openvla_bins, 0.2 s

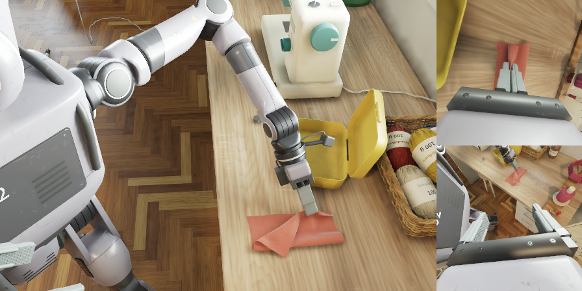R -214 160 570, 54 5 84, 77 37 -52, 94. L 209 141 1041, 36 90 26, 2 27 -96, 6. Camera 877, 0 -70 -71

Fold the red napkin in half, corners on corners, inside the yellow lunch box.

128 128 128 128 128 128 255 128 129 138 128 128 128 57
